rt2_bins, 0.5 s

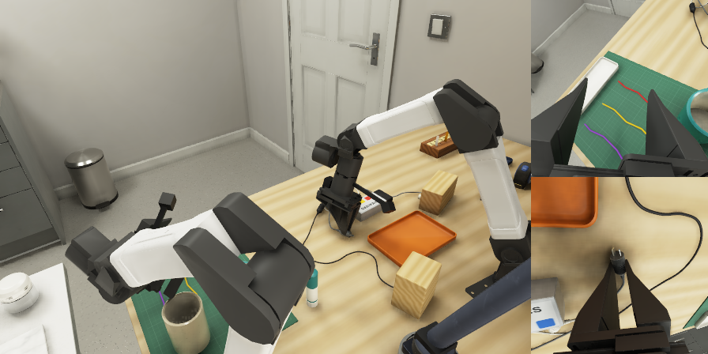R 358 -85 19, -4 30 -95, -41 87 29, 15. L 368 313 177, 71 -53 -46, -70 -57 -43, 75. Camera -211 353 644, 78 -31 -54, -41 -91 -8

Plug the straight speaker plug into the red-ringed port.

0 127 129 129 129 130 128 80 128 128 128 128 128 128 24
